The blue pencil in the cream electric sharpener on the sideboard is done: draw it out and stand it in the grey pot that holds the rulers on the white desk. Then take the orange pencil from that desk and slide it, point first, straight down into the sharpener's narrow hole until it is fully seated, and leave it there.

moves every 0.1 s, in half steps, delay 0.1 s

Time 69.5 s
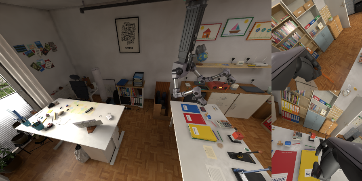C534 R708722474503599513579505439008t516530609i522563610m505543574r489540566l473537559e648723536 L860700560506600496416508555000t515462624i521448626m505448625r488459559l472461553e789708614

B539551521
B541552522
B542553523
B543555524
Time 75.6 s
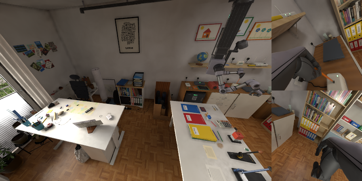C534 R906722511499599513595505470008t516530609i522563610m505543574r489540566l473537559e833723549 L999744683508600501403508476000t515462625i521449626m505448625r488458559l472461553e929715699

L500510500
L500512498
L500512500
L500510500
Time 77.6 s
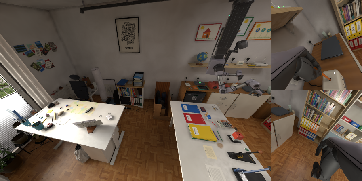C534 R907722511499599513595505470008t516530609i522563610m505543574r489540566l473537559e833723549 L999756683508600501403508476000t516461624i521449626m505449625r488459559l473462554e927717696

Lr500499499
hold
Ll500500499
Lr500500499
hold
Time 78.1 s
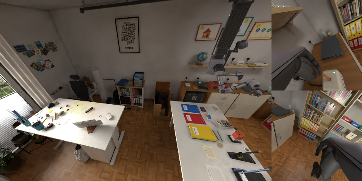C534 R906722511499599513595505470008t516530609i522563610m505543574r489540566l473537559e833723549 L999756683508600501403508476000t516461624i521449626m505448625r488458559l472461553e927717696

L500498500t500495499i500504499
Lt500498500i500501500m500501500
Lt500501500i500500499m500499500r500500501
Li500499500
Lt500501499i500498500
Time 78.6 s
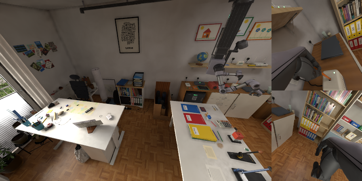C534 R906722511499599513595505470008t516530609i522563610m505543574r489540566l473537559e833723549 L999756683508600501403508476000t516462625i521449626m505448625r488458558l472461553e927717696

Li501493502m500499500
Lt500502500i500498499m500497500
Lt500506500i501487500m500492500r500501502l500501502
Lt500510500i501488499m500488499r500501504l500501504
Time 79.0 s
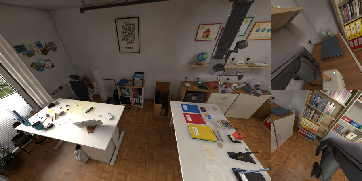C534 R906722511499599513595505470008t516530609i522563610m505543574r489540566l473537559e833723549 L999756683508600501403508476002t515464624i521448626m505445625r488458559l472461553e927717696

Lt500507500i501487500m500492500r500501505l500501505
Lt500503500i501495500r500501505l500501504
Lt500499500l500500503
L500496500l500500502
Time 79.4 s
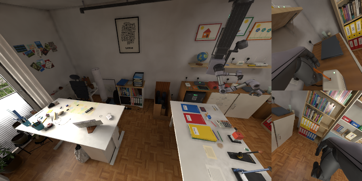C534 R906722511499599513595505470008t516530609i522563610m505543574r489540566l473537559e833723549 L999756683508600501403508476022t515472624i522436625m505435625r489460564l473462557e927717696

L500478500r500500501
L500458500
L500448500
L498444498
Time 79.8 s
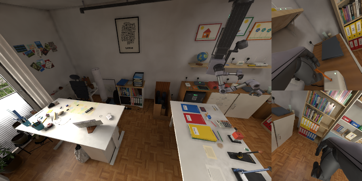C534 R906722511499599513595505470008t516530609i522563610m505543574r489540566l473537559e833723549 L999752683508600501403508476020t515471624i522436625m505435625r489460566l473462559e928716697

L493436493
L483432484
L458448466
L437466451
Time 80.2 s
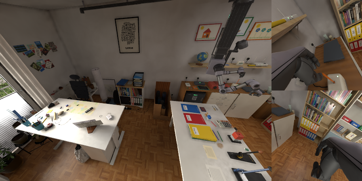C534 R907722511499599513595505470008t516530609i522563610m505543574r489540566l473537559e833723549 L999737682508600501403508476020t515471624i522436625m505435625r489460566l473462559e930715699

L430478444
L439482451
L465490471
L488498490
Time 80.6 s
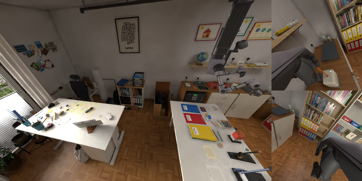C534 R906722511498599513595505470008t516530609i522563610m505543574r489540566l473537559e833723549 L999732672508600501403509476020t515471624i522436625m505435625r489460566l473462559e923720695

hold
hold
L500500500
hold
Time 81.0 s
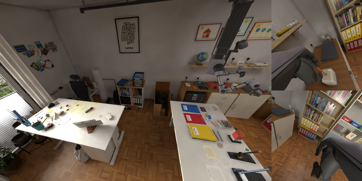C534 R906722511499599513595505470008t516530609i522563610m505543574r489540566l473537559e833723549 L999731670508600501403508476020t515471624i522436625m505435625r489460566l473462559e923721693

hold
hold
hold
hold
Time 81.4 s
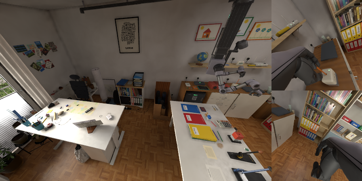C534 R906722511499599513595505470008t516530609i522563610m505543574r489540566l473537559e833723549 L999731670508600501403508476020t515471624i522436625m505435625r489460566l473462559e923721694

hold
hold
hold
hold
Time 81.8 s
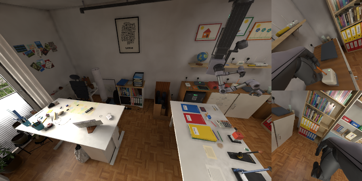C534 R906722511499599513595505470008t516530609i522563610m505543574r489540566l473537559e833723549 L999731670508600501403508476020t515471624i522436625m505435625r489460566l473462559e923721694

hold
hold
hold
hold
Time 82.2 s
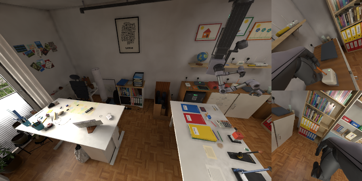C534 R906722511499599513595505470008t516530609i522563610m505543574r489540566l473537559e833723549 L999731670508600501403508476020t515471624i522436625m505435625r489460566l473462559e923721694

done
